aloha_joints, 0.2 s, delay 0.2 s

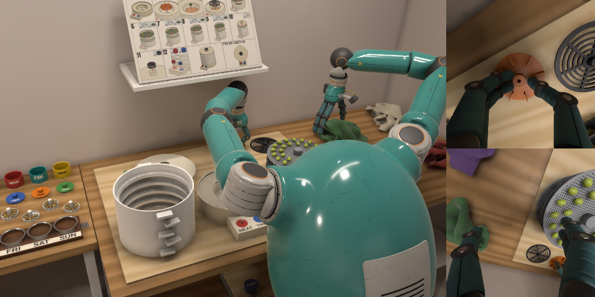R joints 126 87 -92 114 -68 88 122, 432 -272 177, 1 0 -100, -34 94 0, 126, tips 0 -75 146, 12 74 147, -12 74 147. L joints 110 19 -82 39 -86 79 -78, 648 -5 32, 11 -3 -99, -51 -86 -2, 22, tips 0 20 145, 12 -19 147, -12 -19 147. Torso joints 436. Base. Camera -628 604 874, 78 -34 -52, -39 -92 1
[1.922, 0.331, -1.437, 0.679, -1.493, 1.386, -1.356, 0.17, 0.000, 0.020, 0.145, 0.012, -0.019, 0.147, -0.012, -0.019, 0.147, 2.198, 1.522, -1.603, 1.996, -1.192, 1.534, 2.130, 1.00, 0.000, -0.075, 0.146, 0.012, 0.074, 0.147, -0.012, 0.074, 0.147, 0.436, 0.000, 0.000, 0.000]

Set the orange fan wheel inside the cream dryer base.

[1.914, 0.328, -1.440, 0.676, -1.496, 1.379, -1.357, 0.09, 0.000, 0.016, 0.145, 0.012, -0.011, 0.147, -0.012, -0.018, 0.146, 2.198, 1.522, -1.604, 1.995, -1.192, 1.534, 2.129, 1.00, 0.000, -0.075, 0.146, 0.012, 0.074, 0.147, -0.012, 0.074, 0.147, 0.436, 0.000, 0.000, 0.000]
